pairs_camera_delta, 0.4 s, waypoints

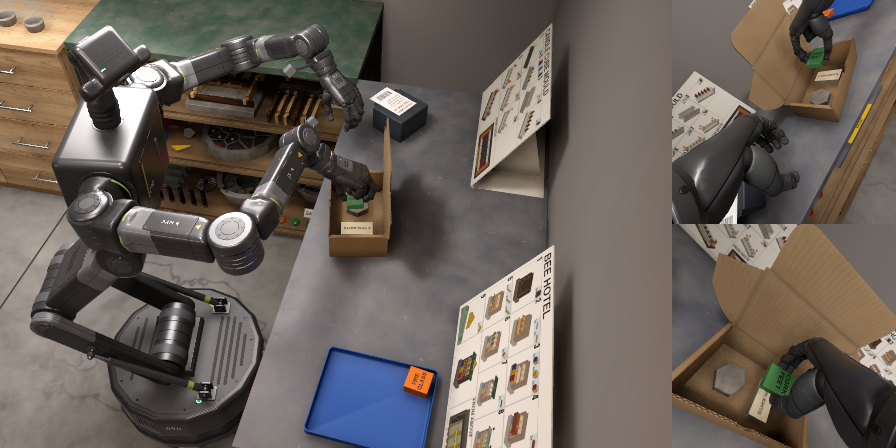R 48 -69 1574, 13 66 74, 99 -6 -11, 35, tips 15 20 125, 24 70 126, 6 70 125, -10 43 56, -22 42 51. L 9 -273 1731, 2 66 75, -75 -49 45, 44, tips 15 -17 124, 21 -76 126, 4 -77 125, -12 -77 122, -28 -79 109. Base. Camera 1250, -2 -66 -75

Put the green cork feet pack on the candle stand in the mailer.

R: position x=+8 y=-11 z=+82 rotation rx=+0.3 ry=-4.0 rz=+2.5 grip=-15 thumb thumb_x=+1 thumb_y=+12 thumb_z=-2 index index_x=-1 index_y=-7 index_z=-1 middle middle_x=+0 middle_y=-6 middle_z=-2 ring ring_x=+0 ring_y=+0 ring_z=+0 little little_x=+1 little_y=-1 little_z=+1 | L: position x=+0 y=+0 z=+0 rotation rx=-0.1 ry=+0.0 rz=+0.0 grip=+1 thumb thumb_x=+0 thumb_y=+0 thumb_z=+0 index index_x=+0 index_y=+0 index_z=+0 middle middle_x=+0 middle_y=+0 middle_z=+0 ring ring_x=+0 ring_y=+0 ring_z=+0 little little_x=+0 little_y=+0 little_z=+0 | base forward=+0 left=+0 turn_left=+0.0
